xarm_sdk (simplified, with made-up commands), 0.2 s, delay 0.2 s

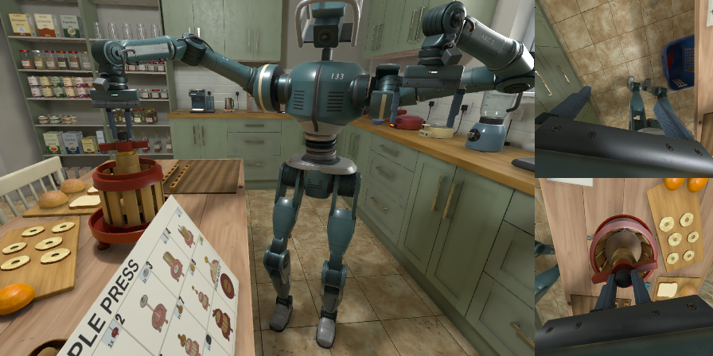R 554 -448 340, 2 0 -100, 73 -68 1, 26. L 327 308 407, 0 0 -100, 0 -100 0, 110. Base. Camera 1056 224 490, -86 -37 -35, -41 91 2
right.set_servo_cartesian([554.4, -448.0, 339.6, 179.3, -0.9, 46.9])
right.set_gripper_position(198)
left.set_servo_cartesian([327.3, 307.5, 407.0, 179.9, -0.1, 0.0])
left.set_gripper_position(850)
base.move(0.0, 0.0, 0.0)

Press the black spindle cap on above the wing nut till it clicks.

right.set_servo_cartesian([555.5, -449.0, 328.6, 179.7, -0.6, 46.9])
right.set_gripper_position(5)
left.set_servo_cartesian([328.7, 306.6, 406.9, 180.0, 0.0, 0.0])
base.move(0.0, 0.1, 0.0)
